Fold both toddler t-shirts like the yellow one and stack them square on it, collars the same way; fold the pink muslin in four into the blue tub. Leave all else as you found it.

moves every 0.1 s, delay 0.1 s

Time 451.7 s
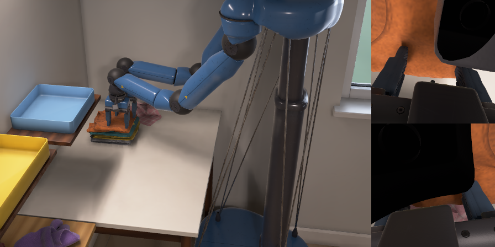C531 R438794755496600493401497515068e521743759 L433792730496600504599505485068e503736683

hold
hold
hold
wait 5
R500501500 L500502500
hold
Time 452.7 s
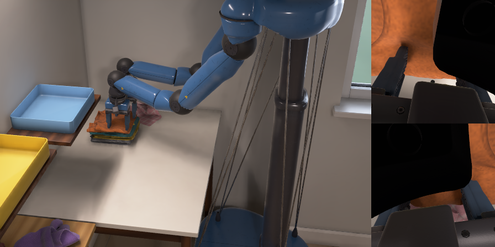C531 R439794755496600493401497515068e521743759 L434793730496600504599504485067e503736683

L500502500
R500501500 L499502500
hold
hold
L500502500
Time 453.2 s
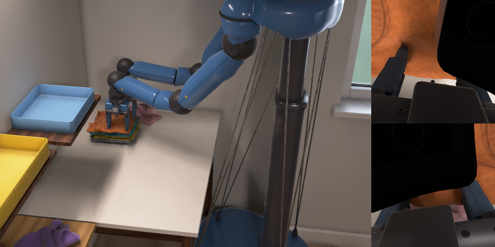C531 R439794755495600493401497515068e521743759 L434794730496600504599504485067e502736683

R500502500
hold
R500501500
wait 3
L500502501
hold
L500501500
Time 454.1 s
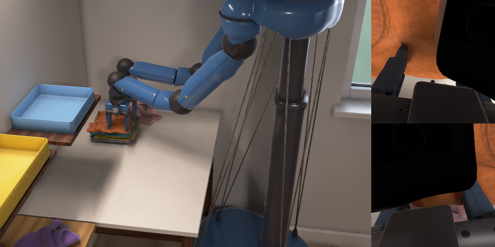C531 R439794755495600493401497515068e521743759 L434794730496600504599504485067e502736683

hold
hold
R499496500 L499496500
R499491500500500501500 L500491500
R500486500 L500486500
R500481500501500501500 L500482501
